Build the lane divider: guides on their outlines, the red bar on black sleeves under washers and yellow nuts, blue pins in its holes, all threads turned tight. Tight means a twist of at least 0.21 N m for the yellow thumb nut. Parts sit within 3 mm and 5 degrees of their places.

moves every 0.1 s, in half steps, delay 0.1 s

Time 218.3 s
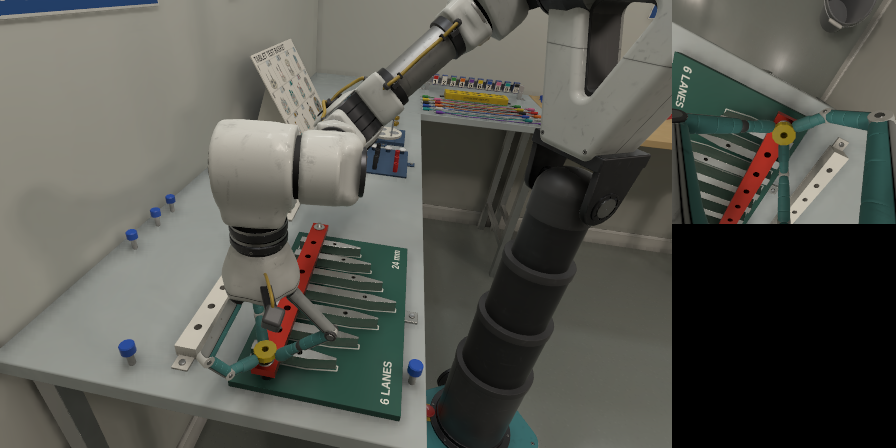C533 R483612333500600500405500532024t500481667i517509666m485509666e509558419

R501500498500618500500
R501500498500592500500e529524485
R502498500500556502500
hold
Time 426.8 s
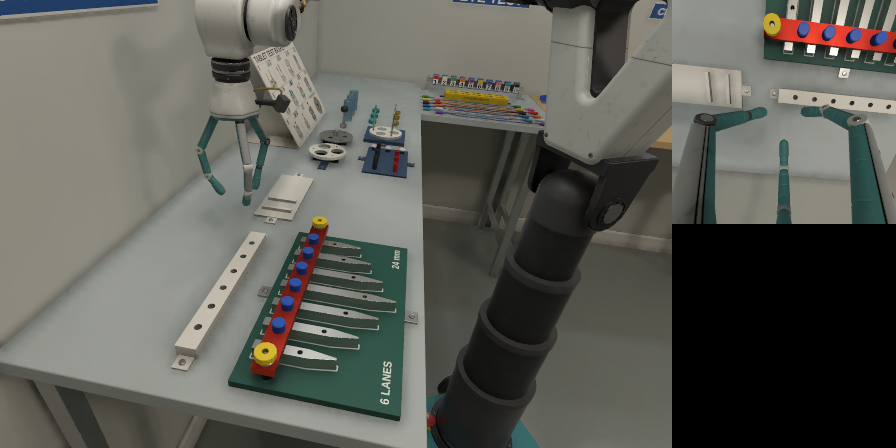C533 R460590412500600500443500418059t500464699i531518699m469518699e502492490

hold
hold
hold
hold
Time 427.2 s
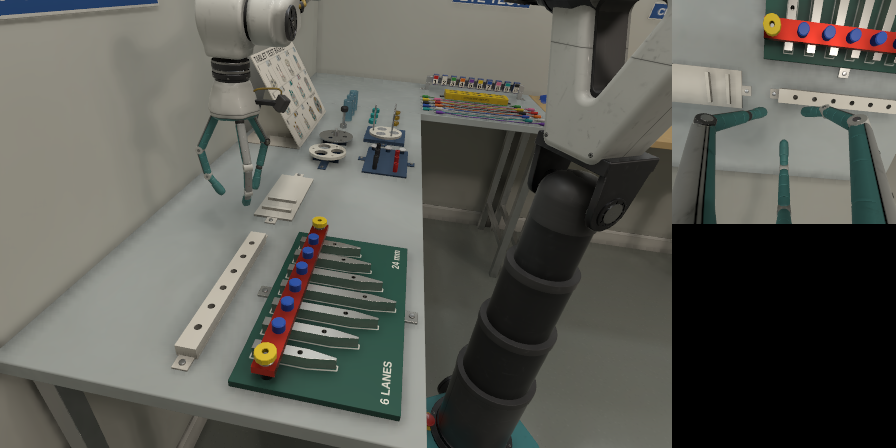C533 R460590412500600500443500418059t500464699i531518699m469518699e502492490

hold
hold
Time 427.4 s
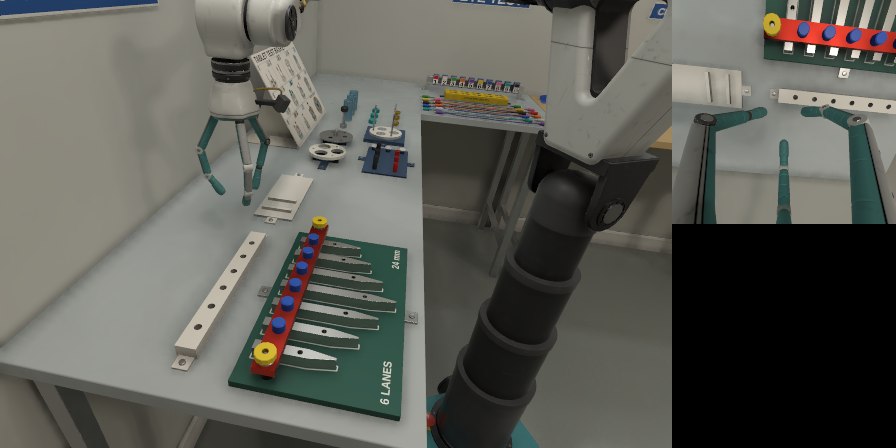C533 R460590412500600500443500418059t500464699i531518699m469518699e502492490

hold
hold
hold
hold
hold
hold
hold
hold
R503498497
done
